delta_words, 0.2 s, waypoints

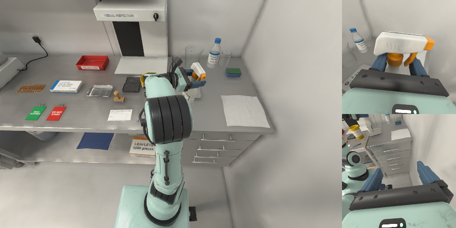R 330 415 -190, 9 42 90, 100 -4 -8, 94. L 128 412 509, 91 20 37, 34 19 -92, 57. Camera 649, 0 80 60, 100 0 0

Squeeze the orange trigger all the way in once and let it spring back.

R right 0 L up 1 tipleft 1 close 1
